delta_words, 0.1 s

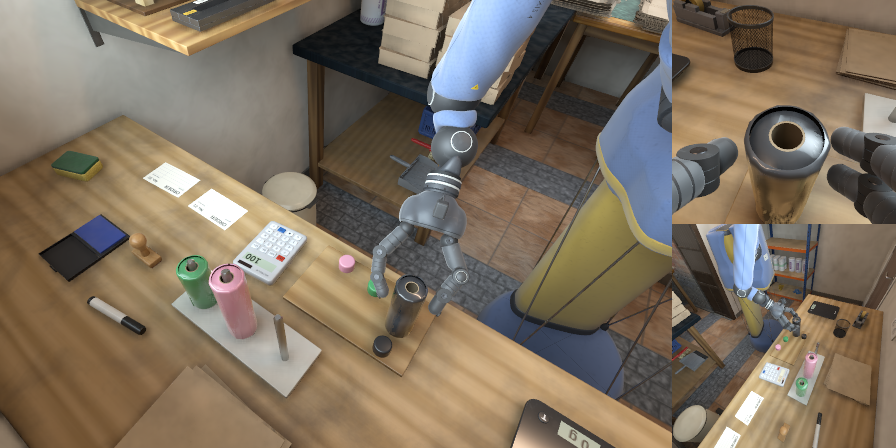R 145 550 318, -28 59 -76, -94 0 34, 68, tips 0 -46 177, 15 44 178, -15 45 178. Base. Camera 1572, 3 76 65, 100 -4 0

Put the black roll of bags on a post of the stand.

R down 1 tipaway 0 close 3t500504500i500496500m500496500 B500500500
